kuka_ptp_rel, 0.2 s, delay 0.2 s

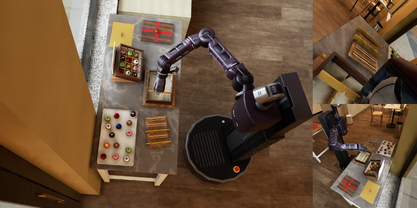R joints 87 73 -100 97 120 -51 -62, 462 -272 891, 6 2 -100, 33 94 3, 0, tips 13 31 105, 14 43 105, 5 37 57, -8 34 51, -18 33 47. Torso joints 625. Base. Camera 760 400 2683, -14 -32 -94, -98 20 8

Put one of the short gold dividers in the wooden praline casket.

PTP_REL {A1 -0.90, A2 -0.93, A3 0.12, A4 -1.92, A5 1.44, A6 -0.82, A7 -1.00}
